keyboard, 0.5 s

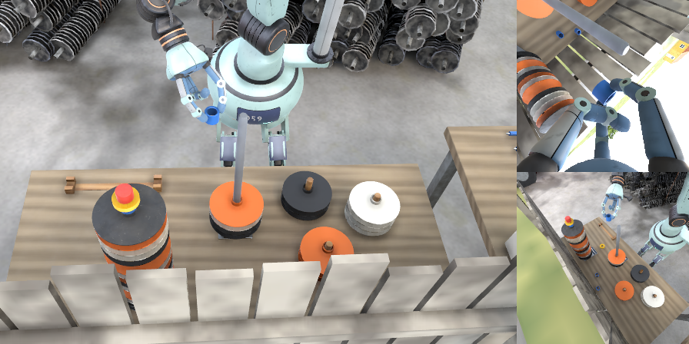R -49 828 771, 48 61 -63, 37 -79 -49, 34, tips 0 28 102, 21 9 149, -22 10 150. Base. Camera 1335, 6 80 59, 100 -7 0

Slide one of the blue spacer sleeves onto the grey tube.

> d57 r6 w19 q8 x15
